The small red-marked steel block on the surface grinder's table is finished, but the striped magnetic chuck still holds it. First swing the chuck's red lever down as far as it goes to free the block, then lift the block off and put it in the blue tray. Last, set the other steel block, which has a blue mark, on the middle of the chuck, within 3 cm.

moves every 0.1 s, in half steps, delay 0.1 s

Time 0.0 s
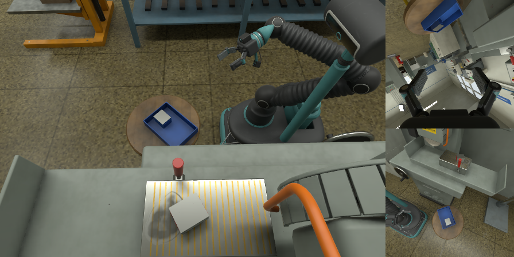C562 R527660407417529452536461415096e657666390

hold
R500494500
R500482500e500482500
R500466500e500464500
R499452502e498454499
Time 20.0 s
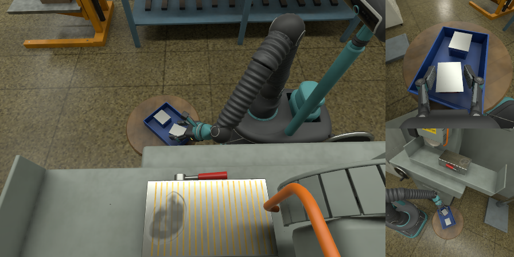C562 R478707361426557535542500591063e573620403

R468474535500520500500
R468496537500526500500
R473514532500524500500
R479514524500518500500
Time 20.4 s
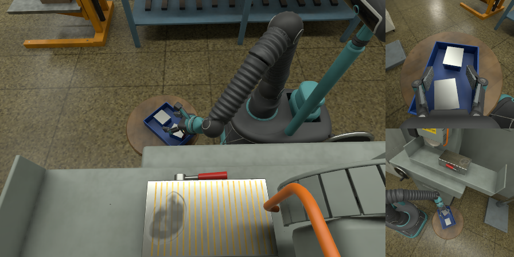C562 R471704368432558545556500583072e568622401

R490508514500510500500
hold
R500500500
hold
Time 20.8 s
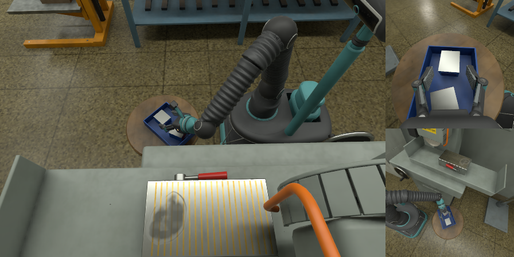C562 R470705371435558550561500579072e567622400

hold
R487506511
R474514520500502500500
R470518521
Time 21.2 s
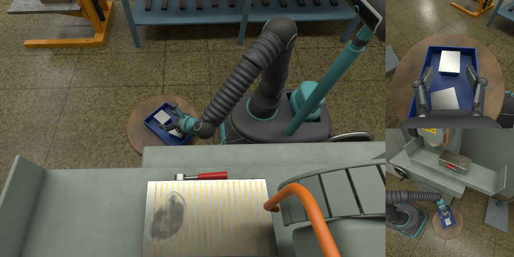C562 R468706372435557550561500579072e565623400

R474518520
R479516517
R482514514
R490510508
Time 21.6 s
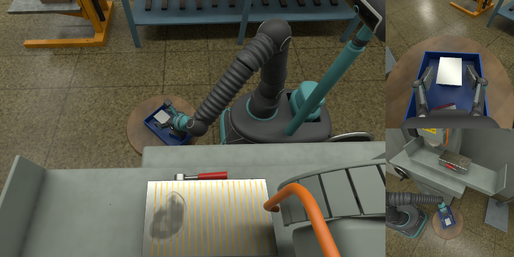C562 R462710376435558550562500579072e561624400

hold
hold
R500498500500500500460
R500498500500500500460
R500500500500500500460
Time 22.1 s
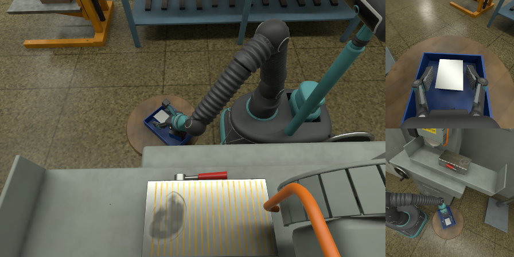C562 R462711377435558550561500579072e561624399

hold
hold
R500500500500500500460
R500500500500500500460
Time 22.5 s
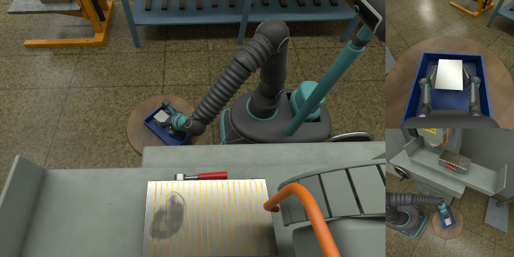C562 R462711377435558550561500579050e561624399

R500500500500500500490
R500496500500500500490
R500480500500500500490
R500462500
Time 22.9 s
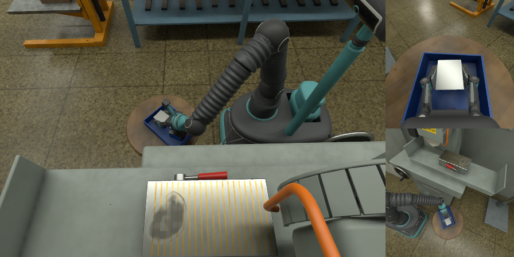C562 R462711377436558550562500579049e561624399

R500444500
R502436501
R502444501
R502464499
